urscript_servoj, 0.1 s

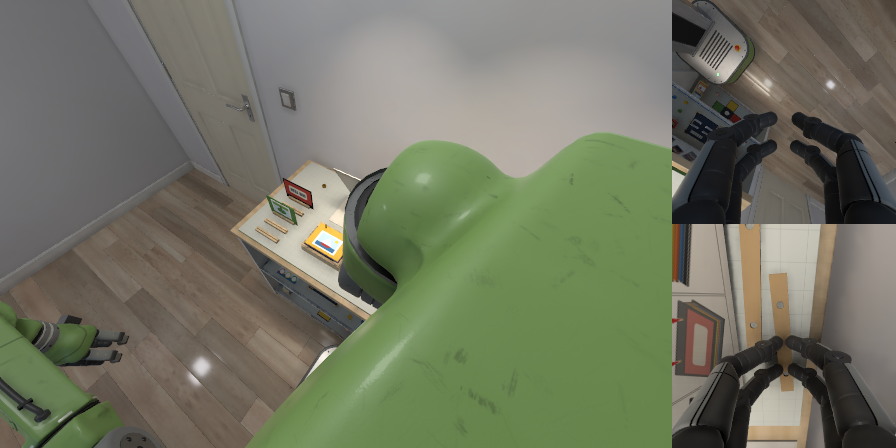R joints 85 58 -1 16 25 -85 25, 138 -782 29, 0 -1 -100, 9 -100 1, 2, tips 18 -8 148, 18 10 148, -18 12 148, -18 -9 148. L joints 0 -3 80 33 56 -143 -81, 543 199 208, 0 0 -100, 73 68 0, 15, tips 19 16 146, 18 -15 146, -18 -16 147, -18 16 147. Torso joints 823. Base. Head -54 54. Camera 75 -61 810, 34 -47 -81, -81 -58 0
servoj([1.4755, 1.0042, -0.0123, 0.2774, 0.4364, -1.4914, 0.4324]) # right
rq_move(251) # right
set_thumb([0.018, -0.008, 0.148]) # right
set_index([0.018, 0.010, 0.148]) # right
set_middle([-0.018, 0.012, 0.148]) # right
set_ring([-0.018, -0.009, 0.148]) # right
servoj([0.0068, -0.0499, 1.3919, 0.5831, 0.9817, -2.4953, -1.4206]) # left
rq_move(225) # left
set_thumb([0.019, 0.016, 0.146]) # left
set_index([0.018, -0.015, 0.146]) # left
set_middle([-0.018, -0.016, 0.147]) # left
set_ring([-0.018, 0.016, 0.147]) # left
set_torso([0.823])
set_base([0.000, 0.000, 0.0000])
set_head([-0.9474, 0.9497])

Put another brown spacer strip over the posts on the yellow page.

servoj([1.4758, 1.0174, -0.0400, 0.2754, 0.4350, -1.4848, 0.4302]) # right
rq_move(255) # right
set_thumb([0.018, 0.000, 0.144]) # right
set_index([0.018, -0.001, 0.142]) # right
set_middle([-0.018, 0.001, 0.142]) # right
set_ring([-0.018, 0.002, 0.142]) # right
servoj([0.0058, -0.0490, 1.3929, 0.5817, 0.9821, -2.4964, -1.4190]) # left
set_index([0.018, -0.016, 0.146]) # left
set_base([0.000, 0.000, 0.0004])
